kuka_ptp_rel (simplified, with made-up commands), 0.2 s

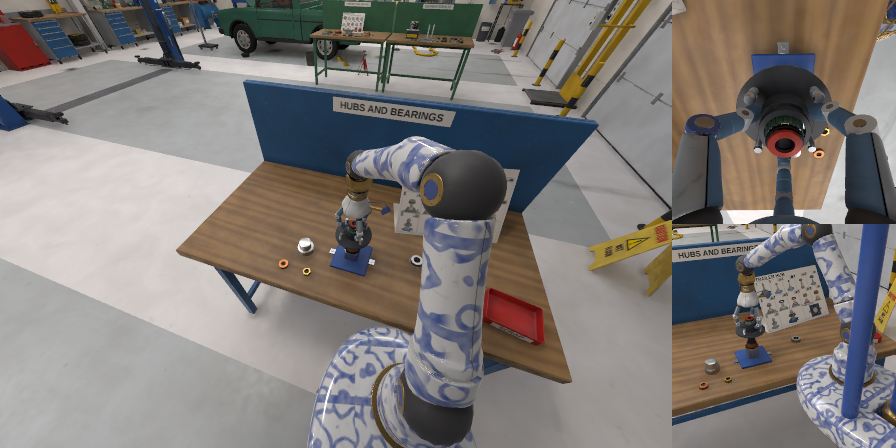R joints 1 29 21 96 -12 57 -110, 522 125 177, 0 0 -100, -70 72 0, 58, tips 0 -36 146, 32 19 146, -33 19 146. Torso joints 577. Base. Camera 20 156 759, 66 4 -75, 6 -100 0

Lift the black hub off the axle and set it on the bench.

PTP_REL {A1 0.31, A2 -1.63, A3 0.52, A4 -1.90, A5 0.73, A6 3.43, A7 -0.52}
GRIP(43.1)
